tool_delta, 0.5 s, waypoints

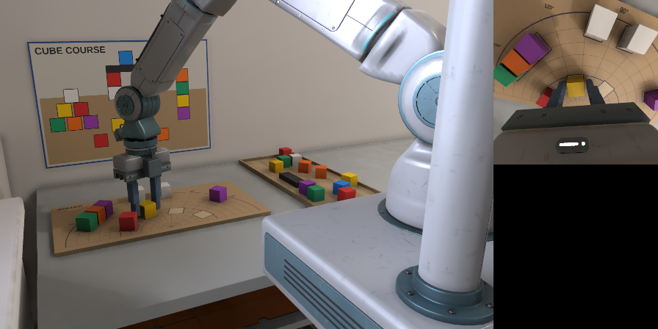R -219 351 865, 0 100 0, 67 0 74, 41. Base. Camera 382, 0 29 96, 100 1 0

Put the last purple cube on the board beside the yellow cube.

R496503470500500500500
